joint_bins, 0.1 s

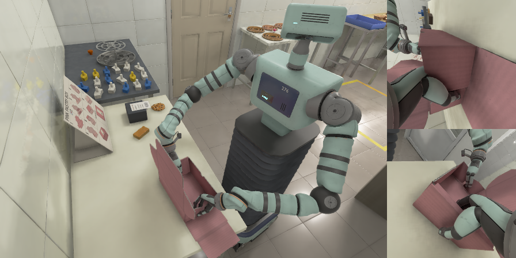R joints 47 32 -44 70 102 -75 -39, 514 -114 34, 4 -2 -100, 7 100 -2, 35, tips 13 16 104, 18 63 106, 3 64 105. L joints 36 36 -48 86 66 -36 -57, 543 106 28, 66 0 -75, 0 100 0, 0, tips 13 -29 104, 18 -38 104, 3 -40 105. Torso joints 304. Base. Camera 830 433 871, -44 -60 -67, -83 56 5

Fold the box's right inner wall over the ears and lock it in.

127 128 129 128 129 129 126 92 128 130 128 128 128 128 128 126 128 128 128 128 128 128 128 128 0 128 128 128 128 128 128 128 128 128 128 128 128 128
